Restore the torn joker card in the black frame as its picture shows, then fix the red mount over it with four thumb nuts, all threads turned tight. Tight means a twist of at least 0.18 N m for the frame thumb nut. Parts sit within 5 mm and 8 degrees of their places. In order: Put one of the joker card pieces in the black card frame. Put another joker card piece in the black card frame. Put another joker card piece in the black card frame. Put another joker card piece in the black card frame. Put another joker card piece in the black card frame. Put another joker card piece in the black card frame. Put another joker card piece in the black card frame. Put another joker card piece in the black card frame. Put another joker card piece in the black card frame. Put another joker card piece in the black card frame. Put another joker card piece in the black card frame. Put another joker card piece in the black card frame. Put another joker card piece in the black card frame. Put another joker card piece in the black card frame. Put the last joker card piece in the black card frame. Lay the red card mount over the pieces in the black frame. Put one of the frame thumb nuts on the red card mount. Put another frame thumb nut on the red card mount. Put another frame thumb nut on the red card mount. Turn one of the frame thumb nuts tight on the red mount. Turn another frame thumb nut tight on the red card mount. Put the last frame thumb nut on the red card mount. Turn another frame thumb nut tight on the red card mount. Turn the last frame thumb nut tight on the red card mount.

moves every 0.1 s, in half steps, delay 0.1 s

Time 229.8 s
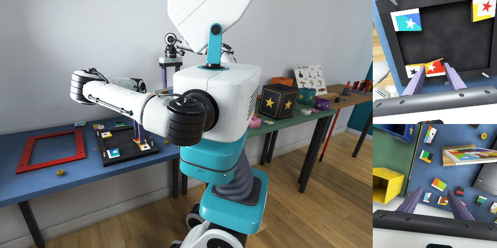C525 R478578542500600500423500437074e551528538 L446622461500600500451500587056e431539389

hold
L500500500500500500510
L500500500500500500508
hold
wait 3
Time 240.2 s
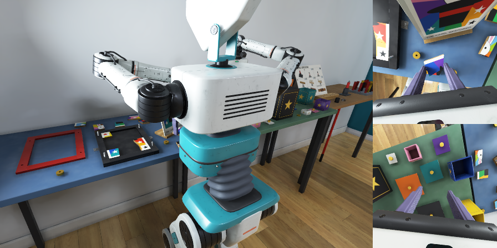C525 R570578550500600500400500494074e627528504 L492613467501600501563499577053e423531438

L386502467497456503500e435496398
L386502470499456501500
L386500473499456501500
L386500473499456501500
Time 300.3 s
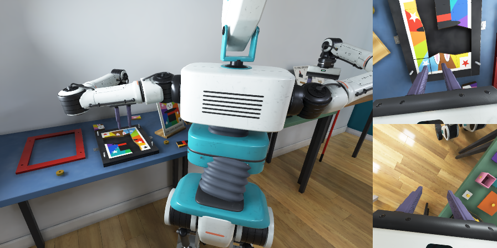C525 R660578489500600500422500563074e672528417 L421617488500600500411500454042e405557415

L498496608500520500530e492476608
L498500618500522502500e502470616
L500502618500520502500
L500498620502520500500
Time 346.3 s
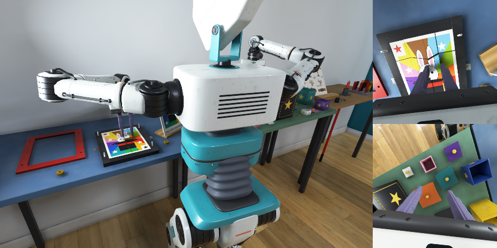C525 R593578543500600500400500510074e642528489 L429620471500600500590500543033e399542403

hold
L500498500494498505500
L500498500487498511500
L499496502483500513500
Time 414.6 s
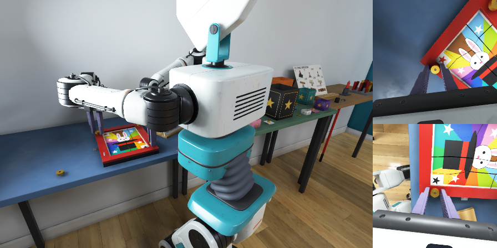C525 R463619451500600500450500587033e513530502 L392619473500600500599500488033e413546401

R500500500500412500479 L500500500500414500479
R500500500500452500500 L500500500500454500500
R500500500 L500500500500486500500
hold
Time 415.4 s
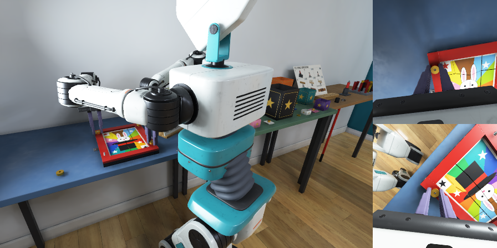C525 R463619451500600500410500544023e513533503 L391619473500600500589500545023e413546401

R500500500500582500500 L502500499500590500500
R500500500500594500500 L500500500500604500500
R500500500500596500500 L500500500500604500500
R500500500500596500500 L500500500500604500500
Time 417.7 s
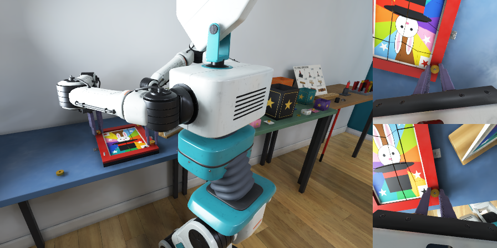C525 R463619451500600500598500518024e513522498 L392619473500600499439500420024e413548401

R500500500500502500510 L500500500500500500510
hold
hold
hold
R500500500
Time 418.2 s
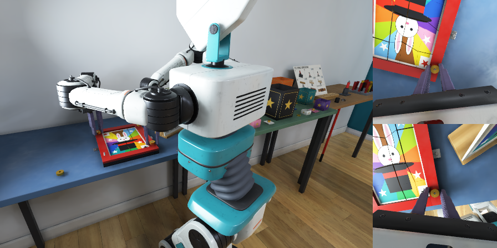C525 R463619451500600500599500517034e513522498 L392619472500600499439500420027e413548401

hold
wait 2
R500482500500498500500 L499482503
R499466503500492500507 L500466500502494499508
R492468509500474500500 L498466485503474501500
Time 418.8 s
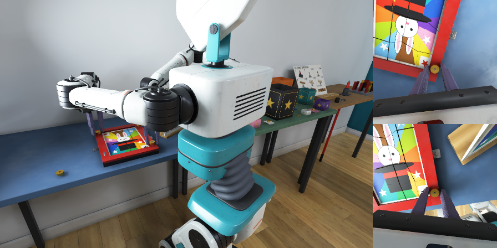C525 R463618451500600500598500517034e514521498 L392618473500600499439500420034e413547401

R484478516500452500500 L495478466500452500500
R478490522500432500500 L492490454500434500500
R476498527500418500500 L494498446500424500500
R476500530500412500500 L495500443499418498500
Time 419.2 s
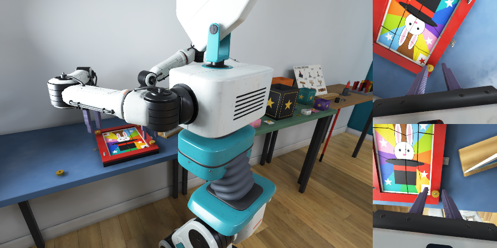C525 R460613454500600500587500549041e515522501 L391613467500600500468500405042e410544394

R475500528500412500500 L495500443499416498500
R473500529501412502500 L495500443499416498500
R473500529501410502500 L492500442500416500500
R475500528501410502500 L492500442500416500500
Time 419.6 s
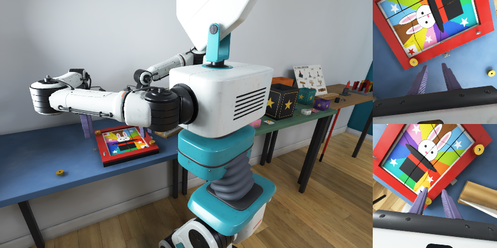C525 R454613461500600500539500592041e514528503 L390613454500600500530500405042e408544381

R475500528500412500500 L495500443499418498500
R473500529500412500500 L495500443499418498500e501494444
R472500528500412500500 L495500443499416498500e503490448
R475500528501412502500 L494500441500416500500e504496447
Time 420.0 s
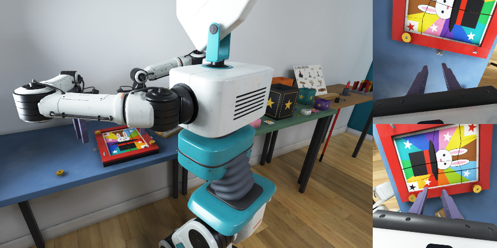C525 R449613467500600499473501596041e513532503 L388613441500600500580500440042e407544368

R475502528501412502500 L494500441500416500500
R473498529501410502500 L492498442500416500500
R475500528500410500500 L493500444499418498500
R475502528500412500500 L495502443499418498500
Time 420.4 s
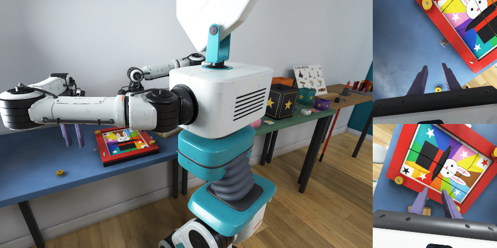C525 R443613473500600500419500559041e512537503 L387612429499600501600501500042e408544356

R473500529500412500500 L495502443499416498500
R475500528500412500500 L494500441500416500500
R475500528501412502500 L494500441500416500500
R473500529501410502500 L495500443500418500500
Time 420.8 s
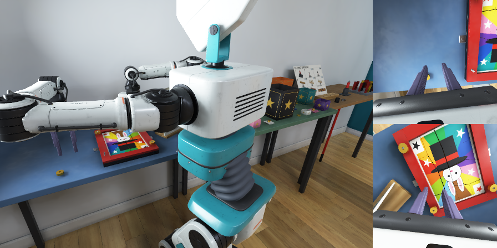C525 R437613480501600499400501496041e509540500 L385613416500600500581500559042e411545345

R478500533501414502500 L494502446499420498500e518498460
R495502549500428500500 L493510451499430498500e517498465
R512500565501444502500 L495522464500444500500
R520500560501468502500 L500534479498468501500
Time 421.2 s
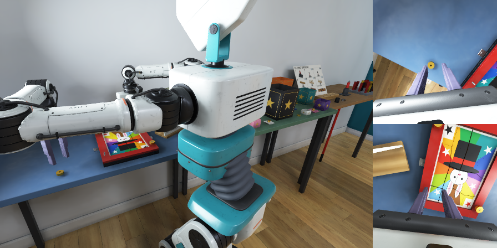C525 R434613488500600499421500439041e508542498 L384614404500600500534499594042e415545336

R520500544 L500538491
R511500524502498499500 L499526498500498500500
R504500507
hold
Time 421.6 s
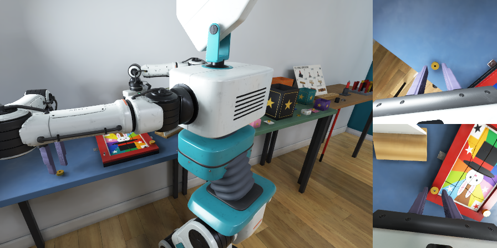C525 R437613498500600500431500428041e512542504 L384620401500600500520500598042e416547334

hold
L500510500500500500493
L500522500
L500526500
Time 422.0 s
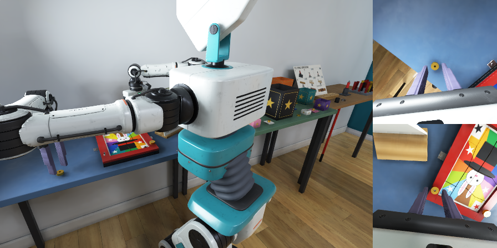C525 R437613498500600500431500428041e512542504 L384621401500600500520500598042e416547334

L500522500
L500514500
hold
hold
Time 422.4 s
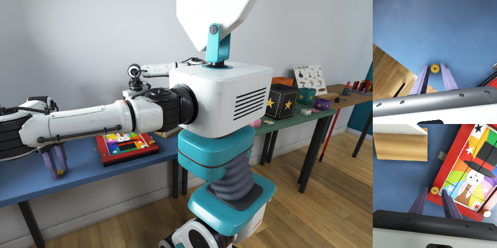C525 R437613498500600500431500428041e512542504 L384626401500600500520500598035e416548334

L500500500500500500483
hold
hold
hold
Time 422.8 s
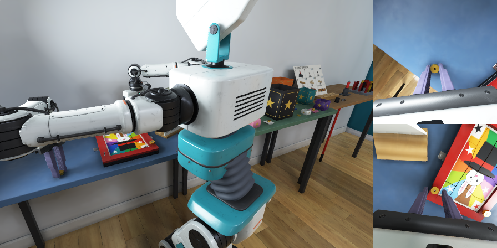C525 R437613498500600500431500428041e512542504 L384626401500600500520500598024e416548334

L500500500500500500493
L500500500500500500504
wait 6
L500480500
L501460502
L505438504500496500500
L509430508500488500500
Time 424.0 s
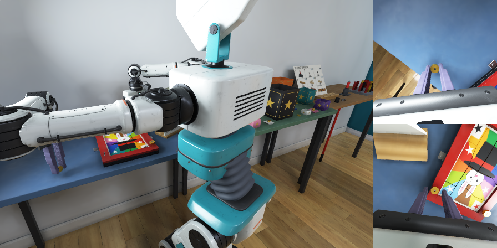C525 R437613498500600500431500428041e512542504 L384620402500600500519500598024e416547334

L527450524500470500500
L547480538499452498500
L556496546499438498500
L561500550500432500500e487488533
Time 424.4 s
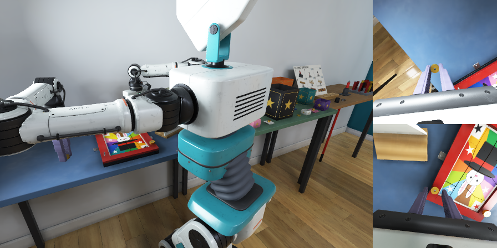C525 R437613498500600500431500428041e512542504 L391611408500600500492500600024e415546335

L563500554500432500500e484488537
L563498554502432499500
L562500552501430497500
L562500552499430498500
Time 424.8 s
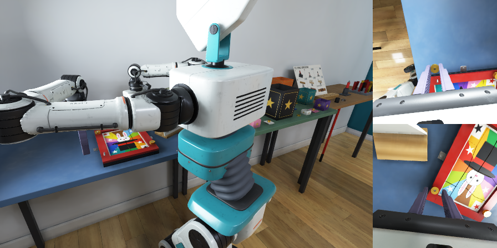C525 R437613498500600500431500428041e512542504 L405611419499600500444500583024e412544343

L560500549500432500500
L554500545500438500500
R500500500 L538502531502456499500
L522506515502474499500
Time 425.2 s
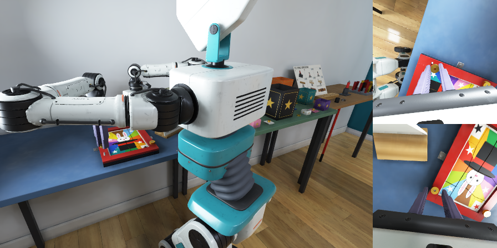C525 R437613498500600500431500428041e512542504 L417611429500600499412500547024e409543354

L507508501502486499500
L498508492
hold
hold
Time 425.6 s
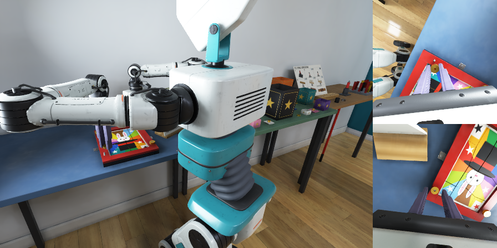C525 R437613498500600500431500428041e512542504 L419613429500600500408500539024e409544355

L500500500
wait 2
L498502497
L499502494
L498504492
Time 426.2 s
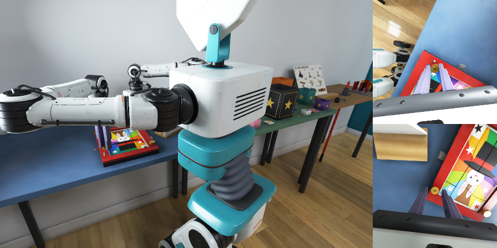C525 R437613498500600500431500428041e512542504 L418613429500600500408500540024e409544354

L495504491
L495504491
L497504490
L498506492
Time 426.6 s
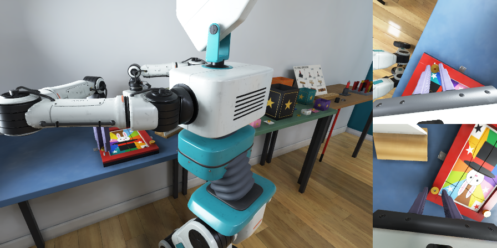C525 R437613498500600500431500428041e512542504 L418614427500600500408500540024e409544352

L496508493
L498510497
L499510498
L500510500
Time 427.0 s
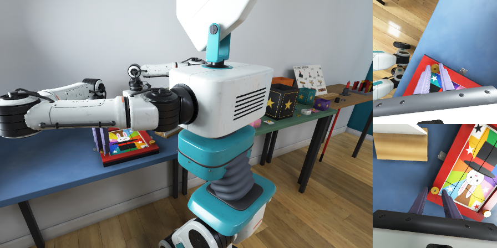C525 R437613498500600500431500428041e512542504 L417616426500600500408500540024e409545351

L500512500
L500510500
L500508500
hold
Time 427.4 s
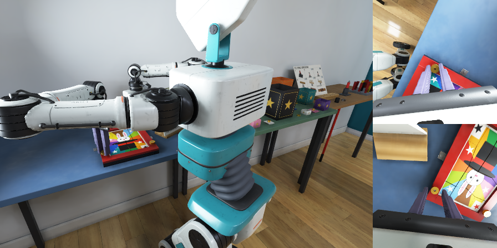C525 R437613498500600500431500428041e512542504 L417618426500600500408500540024e409546351

hold
R500512500500500500492
R500524500
R500526500
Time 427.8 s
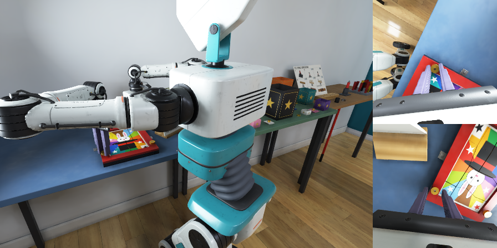C525 R437615498500600500431500428041e512542504 L417618426500600500408500540024e409546351

R500522500
R500512500
hold
hold
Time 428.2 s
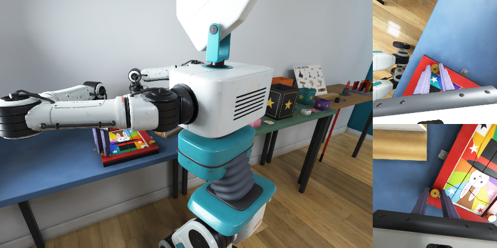C525 R437618498500600500431500428033e512545504 L417618426500600500408500540024e409546351

R500500500500500500479
hold
hold
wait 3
R500500500500540500500 L499502498500546500490e501492502
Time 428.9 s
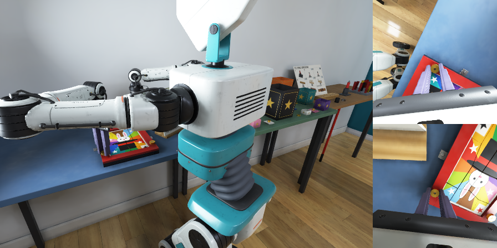C525 R437618498500600500431500428024e512545504 L417618426500600500408500540024e409546351

R500500500500582500500 L499502498500592500500
R500500500500596500500 L499502498498610501500
R500500500500596500500 L499502498498610501500
R501500502500596500500 L499502498500610500500
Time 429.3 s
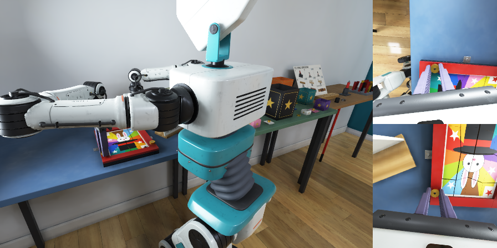C525 R437618498500600500405500468024e512544504 L417618426500600500442500581024e409545351

R501500502500598500500e499490498 L499502498500610500500e499498498
R501500502500598500500 L499502498498610501500
R501500502500596500500 L499502498500610500500
R501500502500596500500 L499502498500610500500
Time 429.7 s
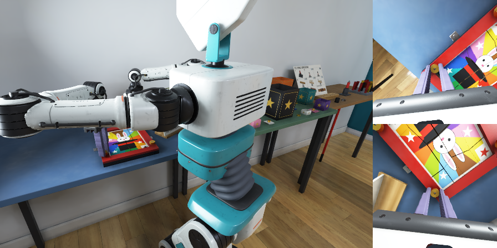C525 R437618498500600500408500540024e512543503 L417618426500600500520500598024e409545351

R501500502500598500500 L499502498500610500500e501494502
R501500502500598500500 L499502498500612500500
R501500502500596500500 L499502498501610502500
R503500501499596498500 L499502498500610500500
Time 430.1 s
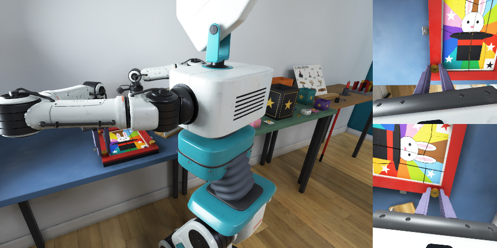C525 R437618498499600500458500591024e512542504 L417618426500600500586500551024e409545351

R503500501499598498500 L499502498500610500500
R502500499502598499500 L499502498500610500500
R502500499502596499500 L499502498498610501500e499498503
R502500499500596500500 L499502498498610501500
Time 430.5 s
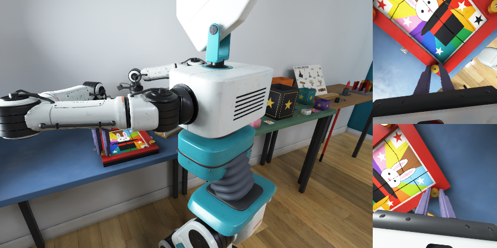C525 R437618498500600500530500595024e512541503 L417619426500600501596500472024e410546351

R502500499499598498500 L499502498500610500500
R502502499499598498500 L499502498500610500500e501496502
R502502499500596500500e496492498 L499502498500610500500
R502502499500596500500 L499502498500610500500
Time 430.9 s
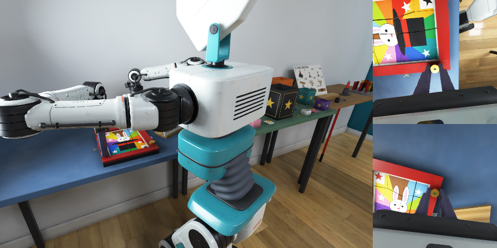C525 R437619498500600500586500551024e512541503 L417619426500600500544500410024e409545351

R502502499500596500500 L499502498501610502500
R502502499500596500500 L499502498501610502500
R500502500499596498500 L499502498500610500500
R500502500499598498500 L499502498498610501500
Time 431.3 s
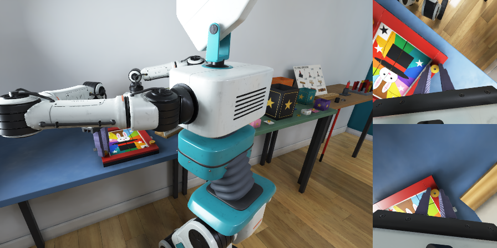C525 R437619498499600500598501480024e512539503 L417619426500600500464501407024e409545351

R500502500500598500500 L499502498498612501500
R500502500502596499500 L499502498500612500500e501494502
R500502500500590500500 L499502498500602500500
R500502500500556500500 L499502498500564500500
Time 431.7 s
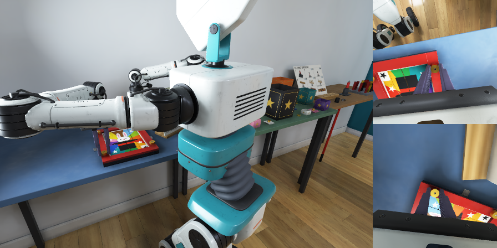C525 R437619498500600500560500420024e511537502 L417619426500600500407500464023e409545351

R500502500500520500500
hold
hold
L500500500500500500500
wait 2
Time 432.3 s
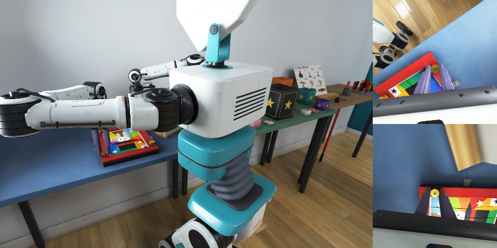C525 R437619498500600500538500407024e511537502 L417619426500600500400500492023e409545351

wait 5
R500502500500500500510 L500500500500500500510
R500502500500500500509
hold
hold
hold
hold
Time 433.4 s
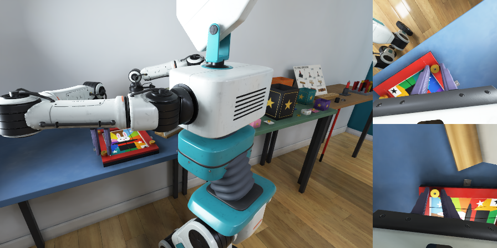C525 R437619498500600500538500407034e511537502 L417619426500600500400500492034e409545351

hold
R499498498500474500500 L500500500500470500500
R500498500500434500500 L499502498500426500500
R500500500500410500500 L499502498500398500500
